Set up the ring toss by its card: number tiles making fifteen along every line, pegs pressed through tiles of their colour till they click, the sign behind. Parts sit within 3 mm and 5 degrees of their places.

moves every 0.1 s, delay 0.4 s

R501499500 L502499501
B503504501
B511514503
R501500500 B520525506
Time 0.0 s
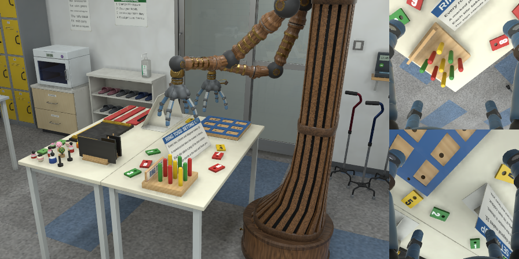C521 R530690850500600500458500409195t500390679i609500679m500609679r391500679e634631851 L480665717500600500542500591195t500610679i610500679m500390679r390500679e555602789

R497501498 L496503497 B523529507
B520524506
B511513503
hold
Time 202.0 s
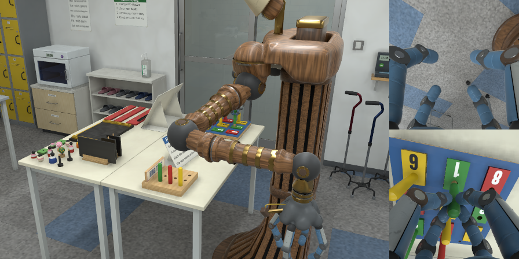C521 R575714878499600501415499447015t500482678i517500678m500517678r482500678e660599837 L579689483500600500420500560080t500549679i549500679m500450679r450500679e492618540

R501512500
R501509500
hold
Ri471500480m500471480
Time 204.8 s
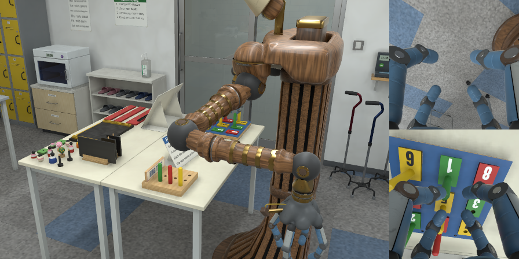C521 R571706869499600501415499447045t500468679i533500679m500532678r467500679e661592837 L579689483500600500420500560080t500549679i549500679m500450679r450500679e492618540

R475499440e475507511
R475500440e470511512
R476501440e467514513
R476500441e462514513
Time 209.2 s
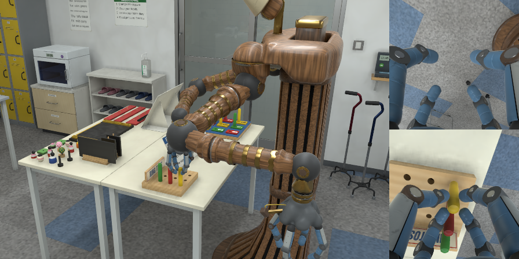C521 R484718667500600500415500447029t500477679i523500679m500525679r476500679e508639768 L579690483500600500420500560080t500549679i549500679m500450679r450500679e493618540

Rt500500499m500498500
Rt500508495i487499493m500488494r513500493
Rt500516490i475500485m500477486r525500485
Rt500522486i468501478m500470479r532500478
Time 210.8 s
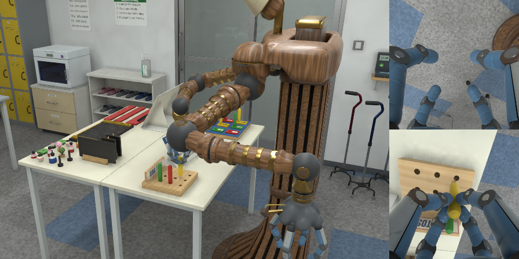C521 R485700671499600500415499447015t500483678i517500678m500518678r482500678e507630774 L579690483500600500420500560080t500549679i549500679m500450679r450500679e493618540

R511457565e528477553
R511457565e532477551
R510460565e536478549
R510465565
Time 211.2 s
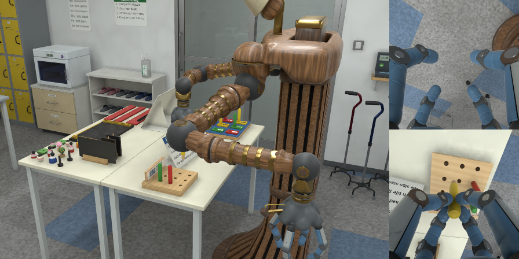C521 R489681696499600499415499447015t500483678i517500678m500518678r482500678e515620797 L579689483500600500420500560080t500549679i549500679m500450679r450500679e493618540

R510475565e545472546
R510487565e550472544
R510495565e553486539
R510499565e553498532
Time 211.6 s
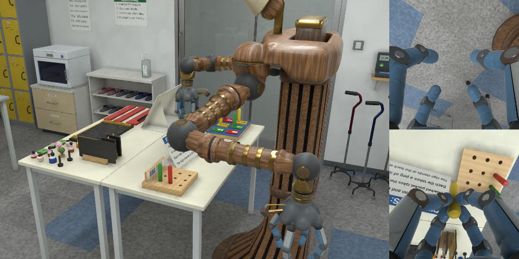C521 R493664724499600499415499447015t500483678i517500678m500518678r482500678e532612820 L579690483500600500420500560080t500549679i549500679m500450679r450500679e493618540

R510500565e554501528
R510499565e554501524
R511499564e553502520
R511499564e551501516
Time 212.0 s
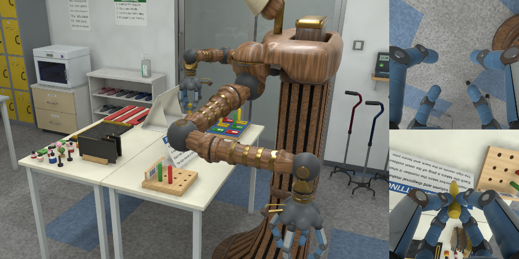C521 R497660753500600499415499447015t500483678i517500678m500518678r482500678e557605838 L579690483500600500420500560080t500549679i549500679m500450679r450500679e493618540

R510500564e549486513
R510500564e546477510
R510502564e543487507
R510507564e538500504
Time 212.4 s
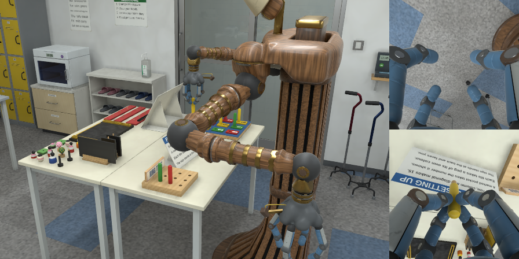C521 R502660781500600499415499447015t500483678i517500678m500518678r482500678e582606847 L579690483500600500420500560080t500549679i549500679m500450679r450500679e493618540

R510514564e534507502
R511524564e529515500
R510531564e525517499
R510539564e520519498
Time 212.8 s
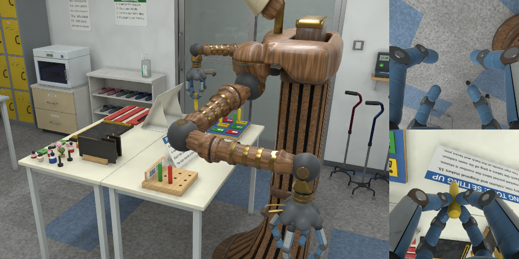C521 R506662809500600499415500447015t500483678i517500678m500518678r482500678e601601850 L579689483500600500420500560080t500549679i549500679m500450679r450500679e493618540

R510542564e517518498
R510543564e513519497
R510543562e506519497
R508542557e501518497
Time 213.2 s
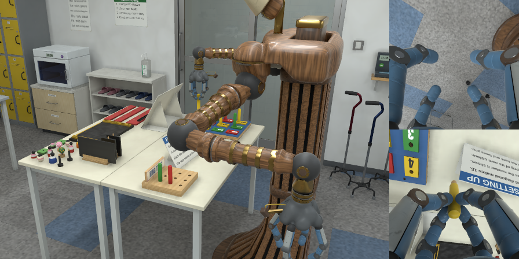C521 R510675838500600499415500447015t500483678i517500678m500518678r482500678e613608849 L579690483500600500420500560080t500549679i549500679m500450679r450500679e493618540

R507539547e498524496
R505533534e495523496
R503526520
R501516507
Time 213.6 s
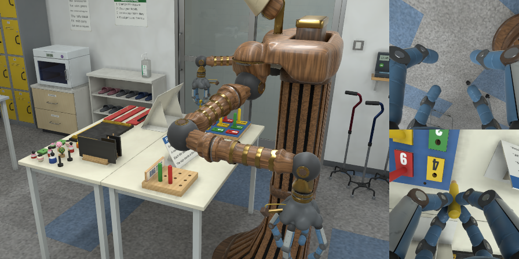C521 R514694865500600499415500447015t500483678i517500678m500518678r482500678e616616848 L579690483500600500420500560080t500549679i549500679m500450679r450500679e493618540

R500508500
hold
hold
Rt500519488i470501479m501470479r531499479
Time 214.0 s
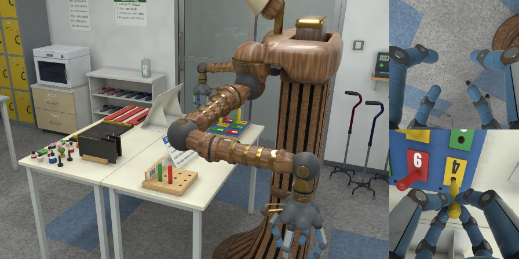C521 R516706875500600499415500447015t500483678i517500678m500518678r482500678e615624847 L579689484500600500420500560080t500549679i549500679m500450679r450500679e493618540

R500500500
R501503500
R502509500500500501500
R502512500500500502500
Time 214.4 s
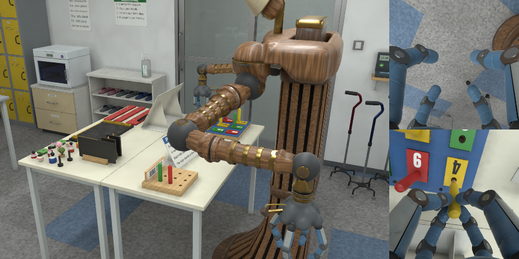C521 R516707875500600500415500447015t500483678i517500678m500518678r482500678e615624847 L579689483500600500420500560080t500549679i549500679m500450679r450500679e493618540

R502511500
R502508500
R501507500
R501505499
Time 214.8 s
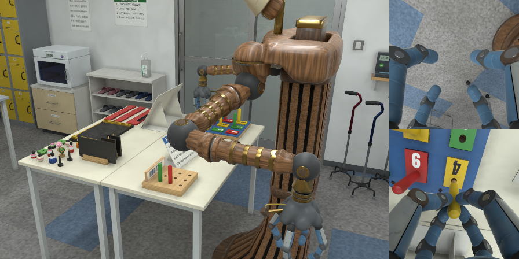C521 R516710875499600500415499447015t500483678i517500678m500518678r482500678e616627846 L579689483500600500420500560080t500549679i549500679m500450679r450500679e493618540

hold
hold
hold
R501503500
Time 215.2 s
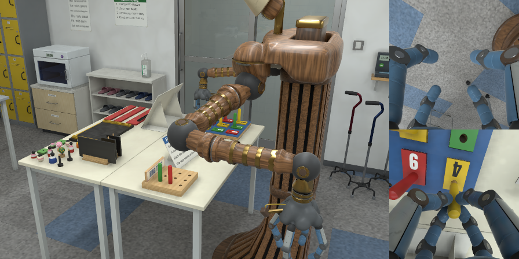C521 R516713875499600500415499447015t500483678i517500678m500518678r482500678e616629845 L579689483500600500420500560080t500549679i549500679m500450679r450500679e493618540

R501508500
R501511500
R501514500
R501513500
R501514499i471502481m501471480e498504499
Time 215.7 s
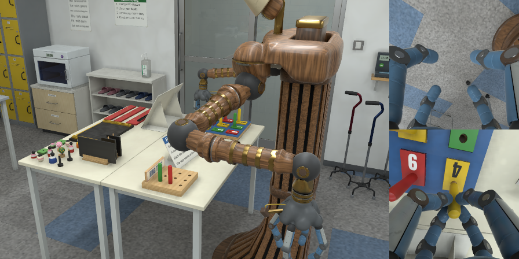C521 R516715875498600500415499447015t500483678i516500678m500518678r482500678e616630845 L579689483500600500420500560080t500549679i549500679m500450679r450500679e493618540

R501512500
R501508500
Rt500520488i470499480m500471481r530500480
hold
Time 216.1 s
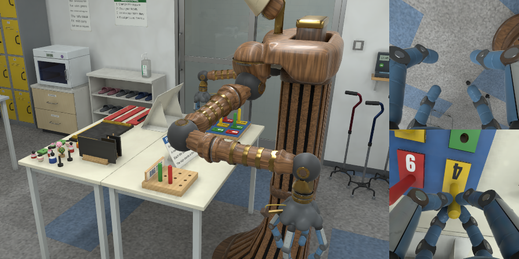C521 R516719875498600500415499447015t500483678i516500678m500518678r482500678e615631845 L579690483500600500420500560080t500549679i549500679m500450679r450500679e492618540

hold
R501503500
R501498500
R501498500
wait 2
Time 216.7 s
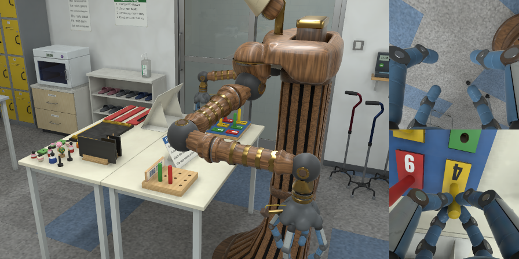C521 R516719875498600500415499447015t500483678i516500678m499518678r482500678e615631845 L579690483500600500420500560080t500549679i549500679m500450679r450500679e492618540

hold
hold
R501499500t500511494i484500491m500485491r516500491
R501500500t500501500i499500500m500499500r501500500
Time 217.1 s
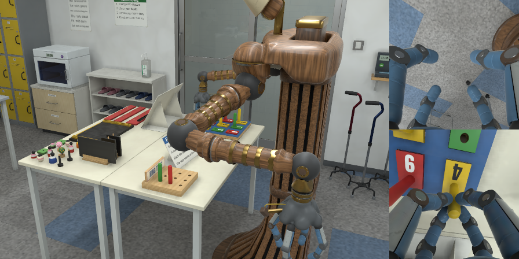C521 R516719875499600500415499447015t500483678i516500678m499518678r482500678e615631845 L579689484500600500420500560080t500549679i549500679m500450679r450500679e493618540

Rt500499500i501500500m500501500r499500500
Rt500498500i501500500m500501500r499500500
Rt500498499i501500499m500501499r499500499
R501499500t500498499i502500499m500502499r498500499
R501492500t500491500i511500500m500509500r491500500
R501483499t500488501i514500500m500513501r487500500
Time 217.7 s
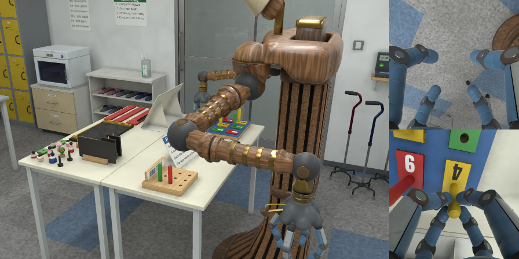C521 R516719875498600500415499447019t500481679i518500679m499520679r479500679e615631845 L579689483500600500420500560080t500549679i549500679m500450679r450500679e493618540

R499471493t500490501m500509501r491500501
R498462485e502480505
R495458472e502479505
R492459459e499483504
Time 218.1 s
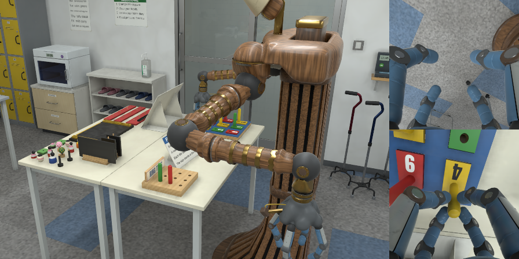C521 R516716875498600500415499447031t500475678i525500678m499526678r474500678e616630845 L579689483500600500420500560080t500549679i549500679m500450679r450500679e492618540

R490466448499500499500e494488503
R488475441e487491503
R487487438499500499500e483499501
R487496438e479504500
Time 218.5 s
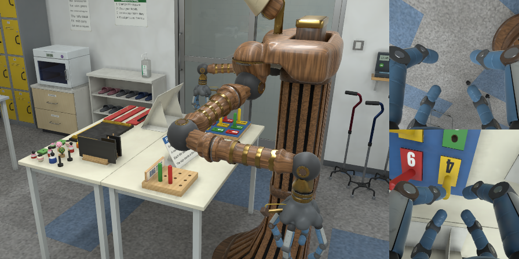C521 R514700866498600501415499447045t500468679i533500678m499532679r467500679e618622847 L579689483500600500420500560080t500549679i549500679m500450679r450500679e493618540

R488500439499500499500e476506499
R488501438e472509498
R488500438e469508497
R488500439e466507496
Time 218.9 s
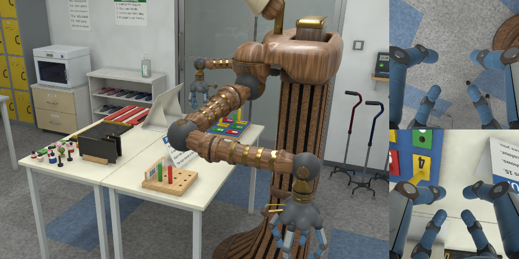C521 R508691840499600501415500448045t500468679i533500678m499532679r467500679e612620848 L579689483500600500420500560080t500549679i549500679m500450679r450500679e492618540

R488500439e464507495
R488500439e461508493
R488500440e458509490
R488500440e456508488
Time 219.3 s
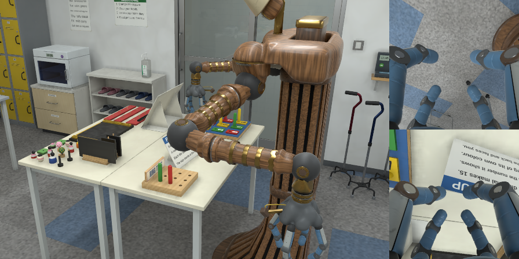C521 R502691813500600501415500448045t500468679i533500678m499532679r467500679e599623847 L579690483500600500420500560080t500549679i549500679m500450679r450500679e492618540

R489500439e454508485
R489500439e451508481
R488499440e451508478
R488499440e450507474
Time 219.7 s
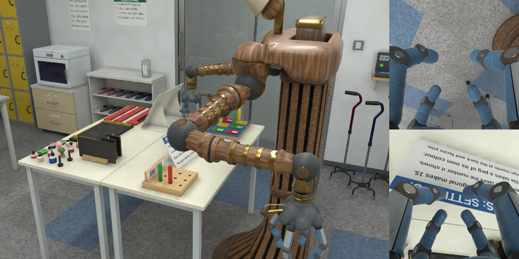C521 R496691786500600501415500448045t500468679i533500678m499532679r467500679e580626843 L579690483500600500420501560080t500549679i549500679m500450679r450500679e492618540

R488499440e450506471
R488500440e451507467
R489500440e453506464
R489500440e454504461
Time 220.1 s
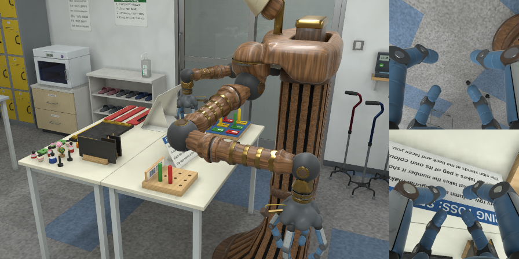C521 R490691759500600501415501448045t500468679i533500678m499532679r467500679e558629833 L579690483500600500420501560080t500549679i549500679m500450679r450500679e493618540

R489499440e456503458
R488499440e458502455
R488501440e461502452
R488504440e465503450
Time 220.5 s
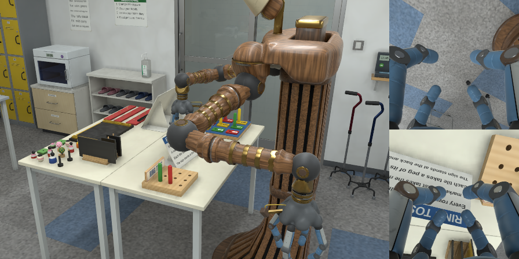C521 R484691732501600501415501448045t500468679i533500678m499532679r467500679e536631818 L579690483500600500420501560080t500549679i549500679m500450679r450500679e493618540

R488510440e469505448
R489517441e474507447
R490523446e480509451
R492525455
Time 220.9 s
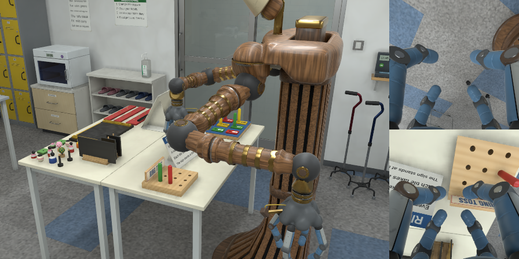C521 R478692705501600501415501448045t500468679i533500678m499532679r467500679e518632796 L579690483500600500420501560080t500549679i549500679m500450679r450500679e493618540

R494519469
R497511482
R499505493
hold
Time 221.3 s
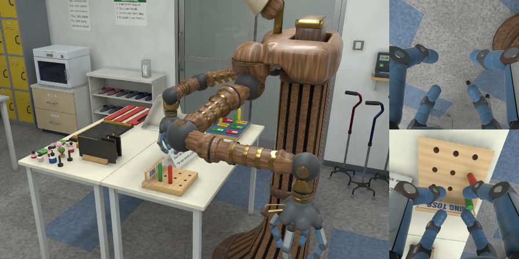C521 R473700680501600501415501448045t500468679i533500678m499532679r467500679e509635775 L579690483500600500420500560080t500549679i549500679m500450679r450500679e492618540

hold
hold
hold
hold
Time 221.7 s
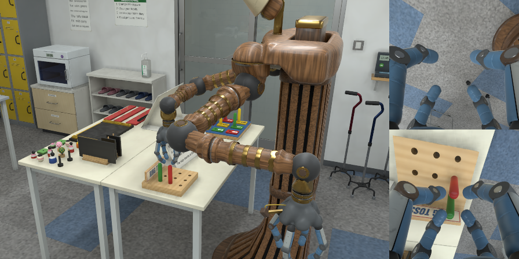C521 R471705672501600501415501448045t500468679i533500678m499532679r467500679e508637770 L579690483500600500420500560080t500549679i549500679m500450679r450500679e492618540

hold
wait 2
R502512501t500505500i496500501m501495500r506500500
R502524501
R502527502t500505500i495500500m500495500r506500500e504511498
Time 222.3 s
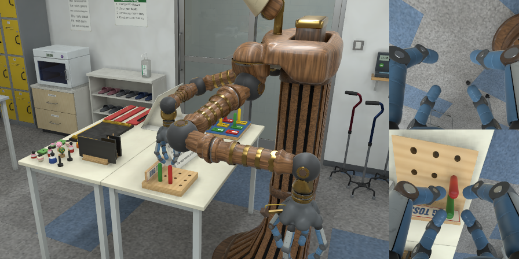C521 R471705672500600500415500448045t500468679i533500678m499532679r467500679e508637770 L579690483500600500420500560080t500549679i549500679m500450679r450500679e493618540

R501524501t500505500i494500500m500495500r506500500e503508497
R501517501t500505500i494500500m500495500r506500500
R502509500t500505500i494500500m500495500r506500500
R501503500t500505500i494500500m500495500r506500500
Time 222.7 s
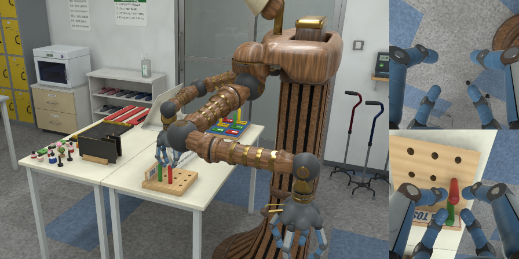C521 R471713673500600500415500447036t500472679i530500679m500528679r473500679e509641770 L579690483500600500420500560080t500549679i549500679m500450679r450500679e493618540

Rt500505500i494500500m500494500r506500500
Rt500505500i494500499m500494500r507500499
Ri498500499m500494500r502500499
Rt500508495i487500493m500488493r513500492
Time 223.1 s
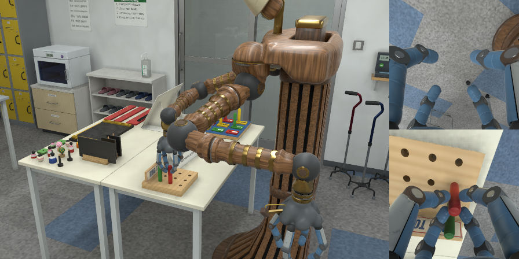C521 R471719673500600500415500448024t500479679i523500679m500522679r480500680e510643769 L579690483500600500420500560080t500549679i549500679m500450679r450500679e493618540

Rt500516490i475500485m500477484r524500484
Rt500522486i467500478m500468477r532500478
Rt500521487m500469479
Rt500520487
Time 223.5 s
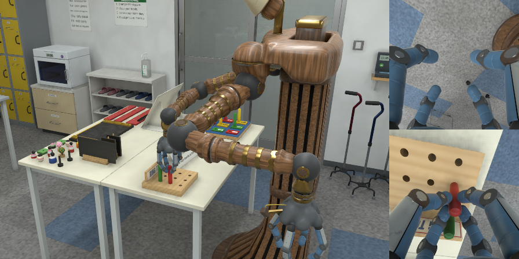C521 R471719673500600500415500448017t500482679i520500680m500519680r483500679e510643770 L579690483500600500420500560080t500549679i549500679m500450679r450500679e493618540

R502498501r530500480
R501492501
R501483501
R502473502
R504467505e494484504
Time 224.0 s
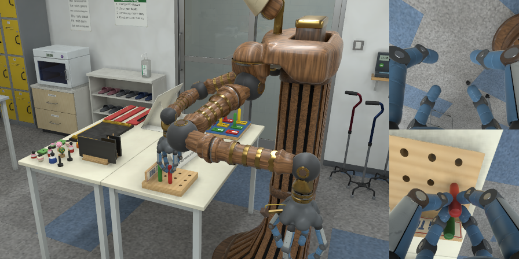C521 R471719673500600500415500448015t500483678i519500679m500518679r484500678e510643770 L579690483500600500420500560080t500549679i549500679m500450679r450500679e493618540

R508473514e499487513
R514484525e506495523
R520493540e515501536
R525498550e522503545
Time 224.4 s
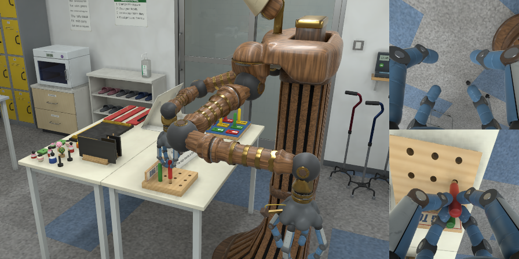C521 R471708674500600500415500448015t500483678i519500679m500518679r484500678e509639772 L579690483500600500420500560080t500549679i549500679m500450679r450500679e493618540

R528499554e528503549
R529500556e532503549
R529500556e535501548
R529500556e538499546
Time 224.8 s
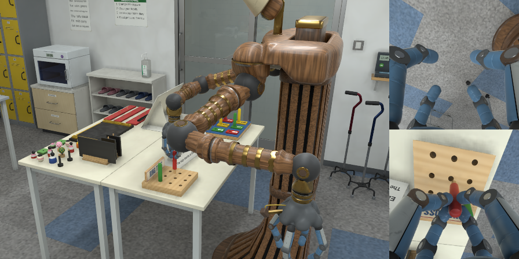C521 R479704689499600500415499448015t500483678i519500679m500518679r484500678e516638788 L579690483500600500420500560080t500549679i549500679m500450679r450500679e493618540

R529500556e542497545
R529500557e546495544
R529500557m501469478e549493542
R529500557e552491539
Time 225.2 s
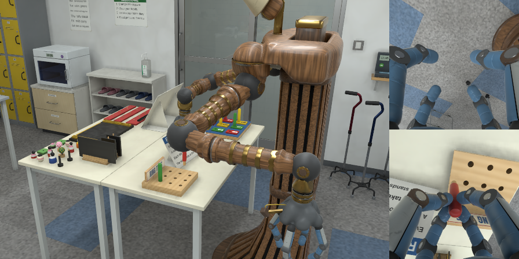C521 R492704714499600499415499448015t500483678i519500679m500518679r484500678e533639810 L579690483500600500420500560080t500549679i549500679m500450679r450500679e493618540

R529500557e556489536
R529500557e559487533
R529500556e561486529
R529500556e563485524
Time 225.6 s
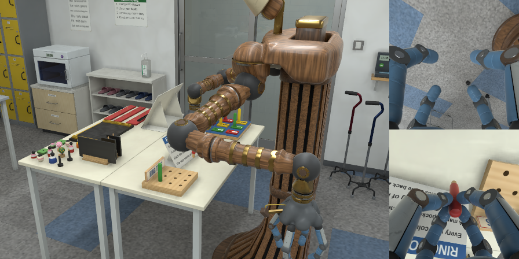C521 R504704738499600499415499447015t500483678i519500679m500518678r484500678e556636830 L579690483500600500420500560080t500549679i549500679m500450679r450500679e493618540

R529499556e565482520
R529499556e565480515
R529500556
R529500556
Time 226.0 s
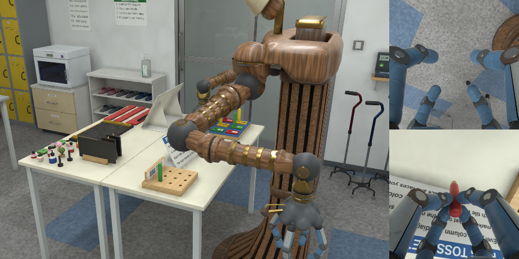C521 R516704760499600500415499447015t500483678i519500679m500518678r484500678e577632840 L579690483500600500420500560080t500549679i549500679m500450679r450500679e493618540

R529499556m502469479r529501481
R529499556
R529500556e553480494
R529500556e548479492
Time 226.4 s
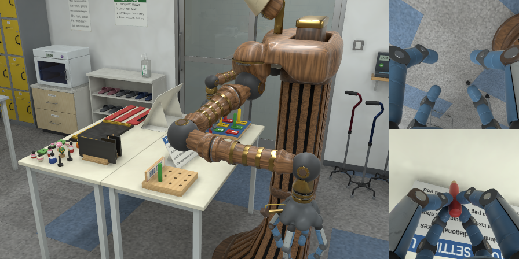C521 R530704788500600500415499447015t500483678i519500679m500518678r484500678e615622847 L579690483500600500420500560080t500549679i549500679m500450679r450500679e493618540

R528499557e544482490
R528499556e541486488
R529500556e535486488
R529501555e529487489
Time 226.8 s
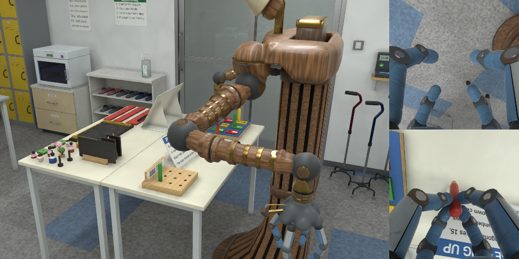C521 R542704812500600500415500447015t500483678i519500679m500518678r484500678e640614844 L579690483500600500420500560080t500549679i549500679m500450679r450500679e492618540

R527501552
R525502547
R519504536
R513504524
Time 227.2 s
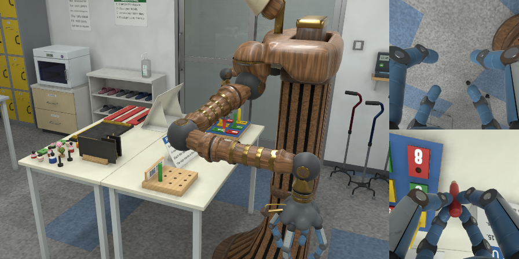C521 R555704837500600499415500447015t500483678i519500679m500518678r484500678e656608839 L579690483500600500420500560080t500549679i549500679m500450679r450500679e492618540

R507503512
R503502504
hold
hold
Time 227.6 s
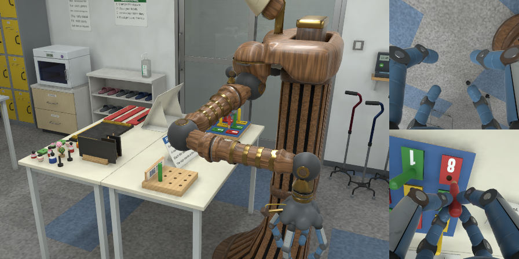C521 R563706853500600499415499447015t500483678i519500679m500518678r484500678e662607836 L579689483500600500420500560080t500549679i549500679m500450679r450500679e492618540

hold
hold
hold
R501500499
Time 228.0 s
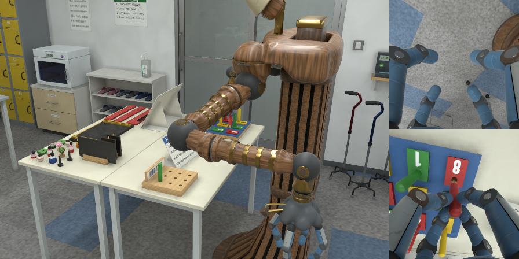C521 R564706854500600500415500447015t500483678i519500679m500518678r484500678e662607836 L579689483500600500420500560080t500549679i549500679m500450679r450500679e492618540

Rm502469478r528500482
hold
R500500500
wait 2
R502506500
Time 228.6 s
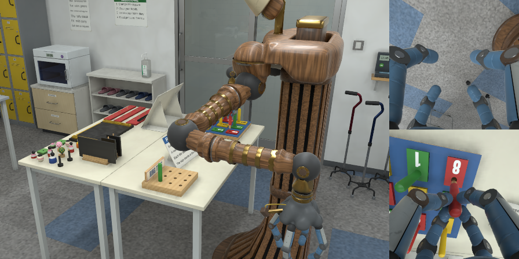C521 R564707854500600500415500448015t500483678i519500679m500518678r484500678e662607836 L579689483500600500420500560080t500549679i549500679m500450679r450500679e492618540

R502512501499500500500e500504500
R502512501
R501509501
R501508500
